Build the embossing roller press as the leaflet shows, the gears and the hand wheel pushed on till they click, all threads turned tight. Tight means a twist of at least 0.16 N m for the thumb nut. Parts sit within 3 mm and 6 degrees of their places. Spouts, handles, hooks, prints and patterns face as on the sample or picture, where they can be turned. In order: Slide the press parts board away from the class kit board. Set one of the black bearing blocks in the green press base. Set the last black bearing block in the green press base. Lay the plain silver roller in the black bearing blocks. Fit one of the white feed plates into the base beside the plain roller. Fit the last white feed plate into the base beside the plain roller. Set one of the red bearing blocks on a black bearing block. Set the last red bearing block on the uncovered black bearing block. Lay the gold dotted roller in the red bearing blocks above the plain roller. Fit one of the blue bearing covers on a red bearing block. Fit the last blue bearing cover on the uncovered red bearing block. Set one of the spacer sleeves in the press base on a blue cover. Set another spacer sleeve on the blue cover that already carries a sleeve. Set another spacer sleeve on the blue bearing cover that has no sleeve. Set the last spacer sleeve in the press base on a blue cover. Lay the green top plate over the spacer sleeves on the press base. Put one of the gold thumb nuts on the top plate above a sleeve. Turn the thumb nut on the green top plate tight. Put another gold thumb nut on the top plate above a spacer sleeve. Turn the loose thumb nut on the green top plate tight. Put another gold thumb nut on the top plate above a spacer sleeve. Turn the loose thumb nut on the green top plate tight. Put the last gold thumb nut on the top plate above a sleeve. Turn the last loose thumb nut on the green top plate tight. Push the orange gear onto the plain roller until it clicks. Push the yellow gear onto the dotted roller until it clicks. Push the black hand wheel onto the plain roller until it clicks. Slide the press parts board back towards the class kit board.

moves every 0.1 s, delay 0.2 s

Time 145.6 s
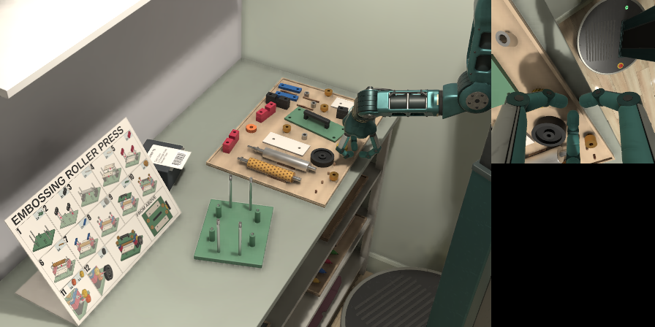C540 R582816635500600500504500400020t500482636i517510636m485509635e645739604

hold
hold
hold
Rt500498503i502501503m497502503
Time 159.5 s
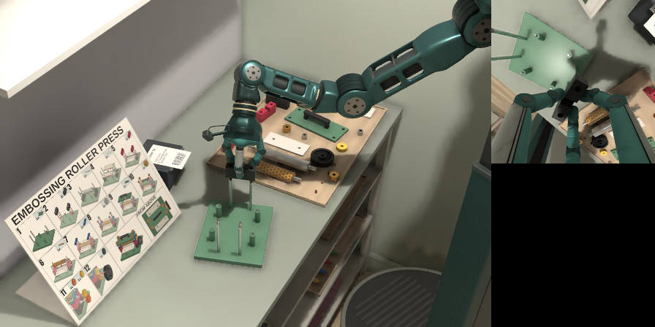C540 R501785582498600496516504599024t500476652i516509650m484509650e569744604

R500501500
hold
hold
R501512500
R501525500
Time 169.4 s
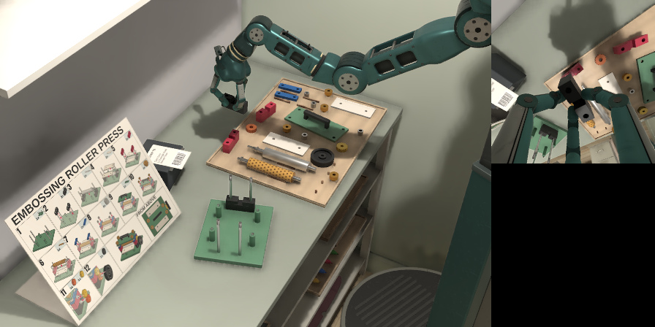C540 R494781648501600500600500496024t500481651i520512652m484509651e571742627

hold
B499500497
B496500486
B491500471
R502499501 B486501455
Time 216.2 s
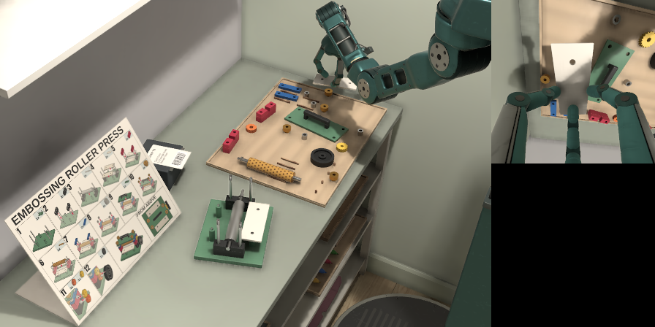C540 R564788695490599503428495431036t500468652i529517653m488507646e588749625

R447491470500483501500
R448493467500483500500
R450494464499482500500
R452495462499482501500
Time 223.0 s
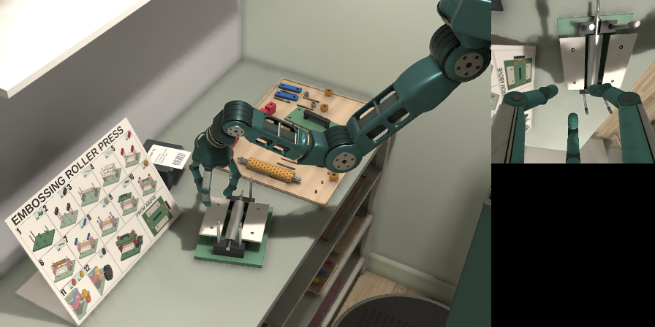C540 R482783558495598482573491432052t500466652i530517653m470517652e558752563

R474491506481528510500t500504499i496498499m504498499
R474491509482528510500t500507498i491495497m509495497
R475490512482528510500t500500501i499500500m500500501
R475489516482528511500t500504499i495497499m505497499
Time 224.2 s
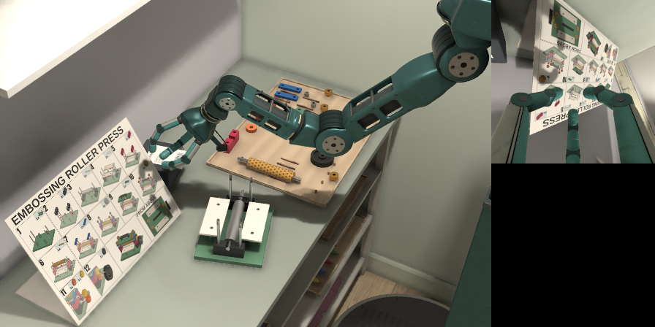C540 R452768574424557468489440421038t500472652i524514652m476514652e555750574

R492492539482528509500
R495493540482528510500
R498494542482528510500
R502497543481528509500
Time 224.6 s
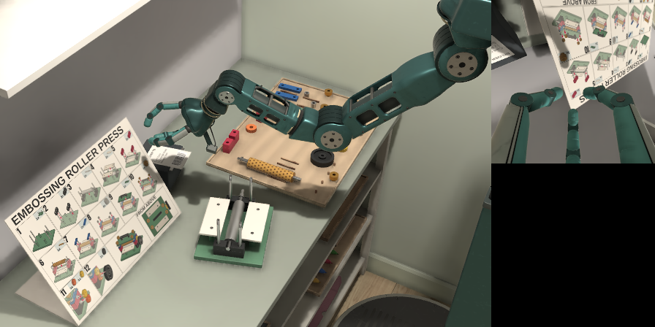C540 R446763592408538493470417453038t500472652i524514652m476514652e555749578

R504498543481528509500
R507500542482529509500
R509501539483527509500
R507502525489517506500
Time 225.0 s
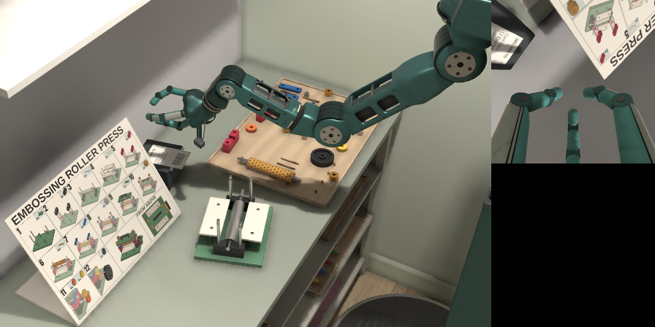C540 R445761610407528523470405490038t500472652i524514652m476514652e555749582

R503501510
hold
R500499499500500500500
hold
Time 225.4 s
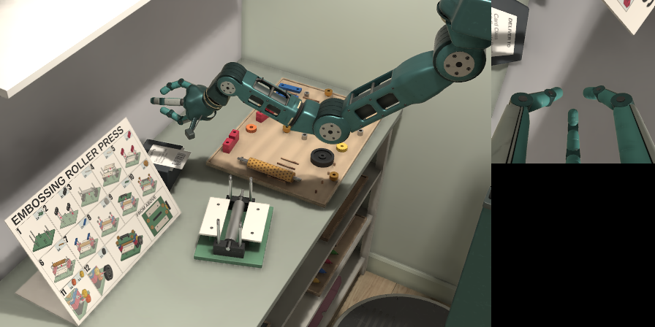C540 R448762622413526542478403513038t500472652i524514652m476514652e556749585

hold
R506503516493511503500
R513506532485522507500
R518509538481528509500
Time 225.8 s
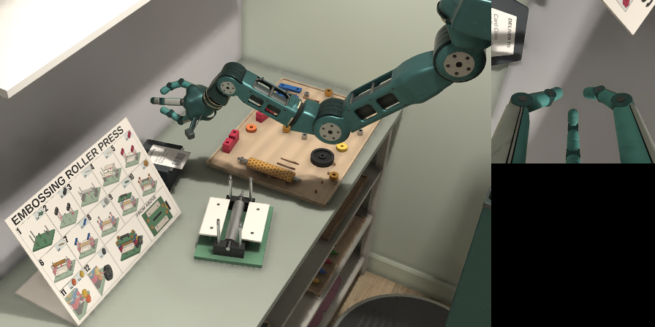C540 R448762622413526542478403513038t500472652i524514652m476514652e556749585

R521510537481529509500
R522511534482528509500
R523513532482528509500
R525516528481528509500
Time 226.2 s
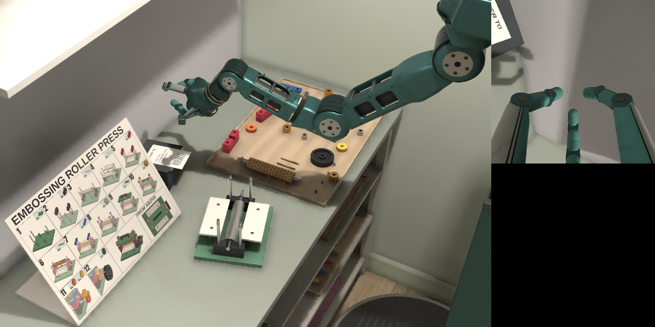C540 R455765637429530564498409541038t500472652i524514652m476514652e556749588

R526516525481528510500
R526518522481528509500
R526519520481528509500
R525519516481528509500
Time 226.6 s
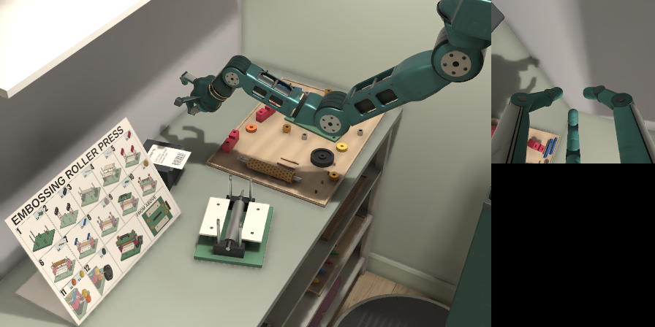C540 R465771649454542578530424558038t500472652i524514652m476514652e558749592

R526520513481528509500
R525519510481528509500
R524520507481528509500
R521519504481527509500
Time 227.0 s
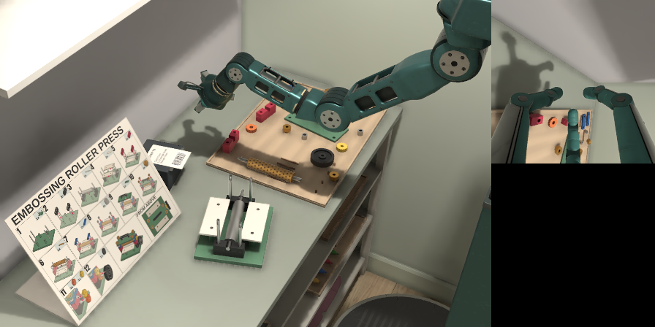C540 R477780657479560577562447558038t500472652i524514652m476514652e559748596

R520519502481527509500
R518518499481528510500
R516517497481528510500
R514516495480527509500
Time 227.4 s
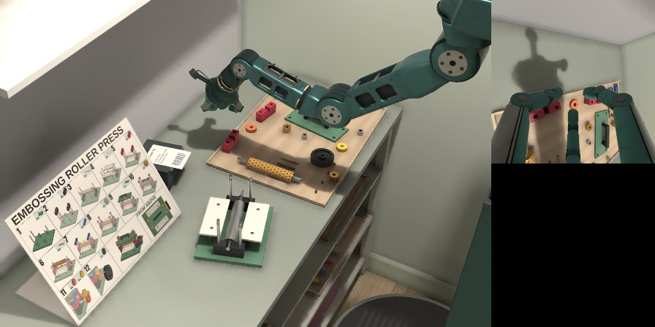C540 R486789659499578562587470539038t500472652i524514652m476514652e560748599

R512515494480527509500
R509513494481527510500
R506511493481527510500
R503508493483524508500
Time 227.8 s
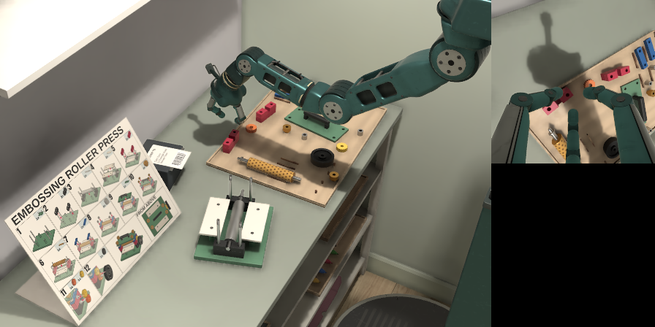C540 R493797656508594532600491503038t500472652i524514652m476514652e562748603

R502506494485520507500
R501505495488516506500
R500503496491513505500
R500501498
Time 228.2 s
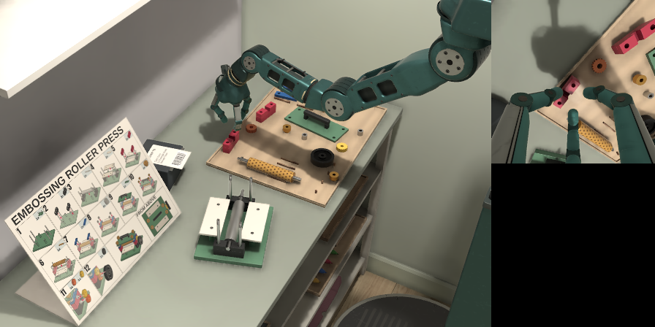C540 R495800652503600506596499471038t500472652i524514652m476514652e564747606

R500500499499502501500
R500500500500500500500
hold
hold
R500514500
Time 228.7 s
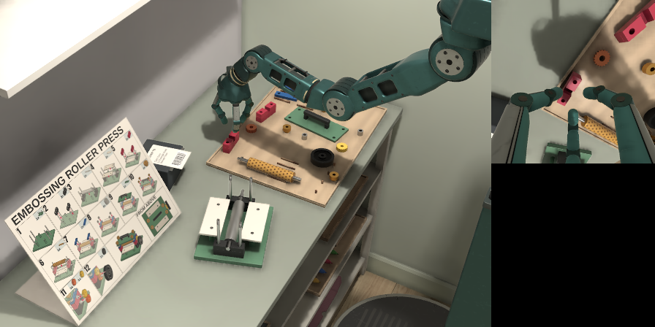C540 R494801651500600500593500463038t500472652i524514652m476514652e565748606

R500527499
R501531499
R500526500
R500516500
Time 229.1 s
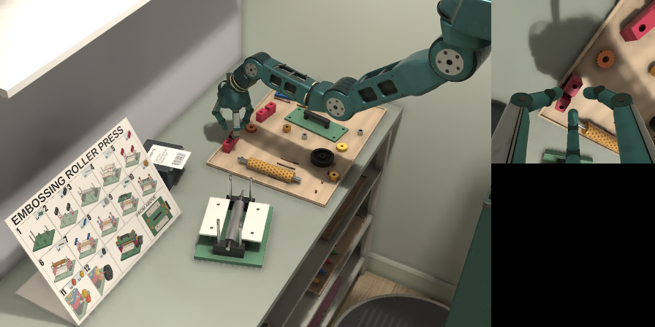C540 R495808651500600500593500463038t500472652i524514652m476514652e565748606

hold
hold
Rt500502500i498499500m502499500
Rt500505500i496498500m504498500
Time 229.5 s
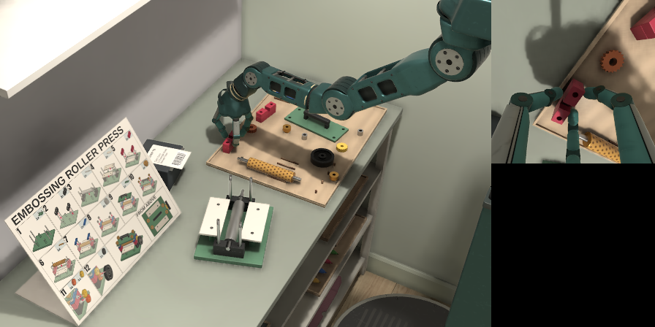C540 R495814651500600500593500463038t500472652i524514652m476514652e564747607

hold
Rt500505500i496498500m504498500
Rt500499500i496498500m504498500
Rt500501499i499499499m502499499
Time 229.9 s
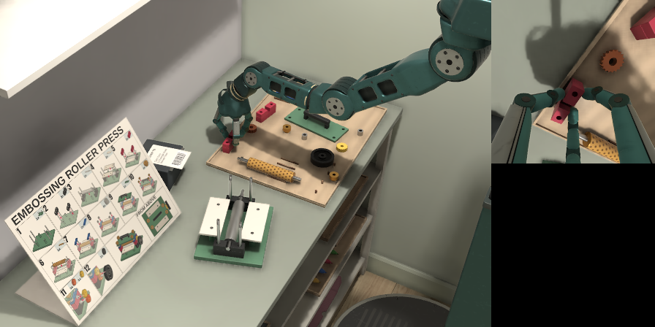C540 R495814651500600500593500463030t500476653i520512653m480512653e564748607

Rt500505498i495497497m505497497
Rt500509497i492495496m509495496
Rt500510497i490495496m510494496
Rm509495496
R500499500
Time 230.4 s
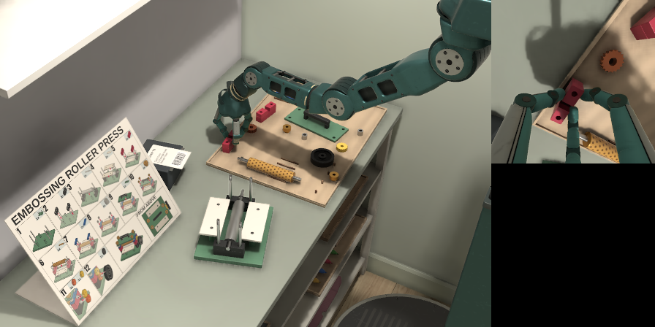C540 R495814651500600500593500463026t500477652i517510651m483510651e564748607

R500497500t500510496
R500494500m504498498
R500490500
R500487500
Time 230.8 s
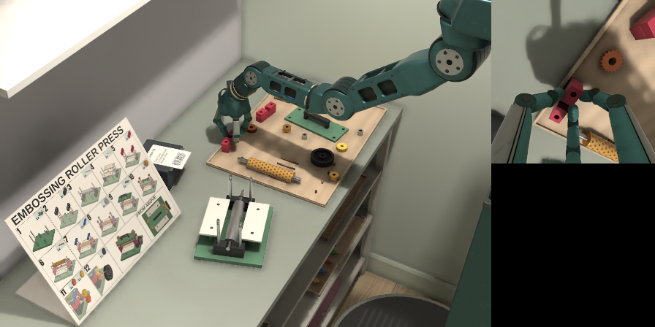C540 R495813651500600500593500463022t500476653i516509651m486508650e564748607

R500485500
R500486500
R500491500
hold
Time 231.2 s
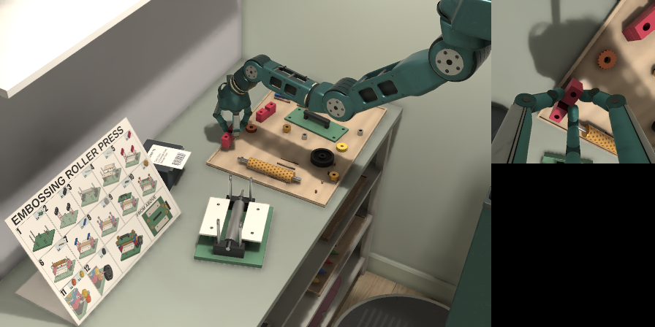C540 R495808651500600500593500463022t500476653i516509651m487508650e565748606

hold
hold
R499486500
R498470500i494495497m502498499
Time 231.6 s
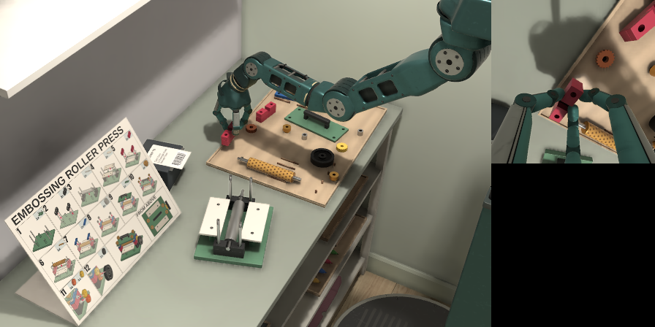C540 R495806651500600500593500463022t500476653i516509651m487508650e565748606

R495456498500499500500i494495497m502498499
R492450494499497500500i494495497m502498499
R489447486499493499500i494495497m502498499
R488449476498489499500i494495497m502498499
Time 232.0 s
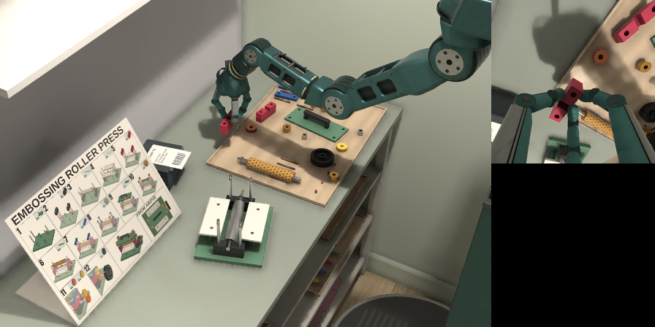C540 R494796651500600500593500463022t500476653i516509651m487508650e564747607

R487455464498485498500i494494497m502498499
R486462456499482498500i494494497m502498499
R487471450499479498500i495494497m502498499
R488477447499477498500i495494497m502497499
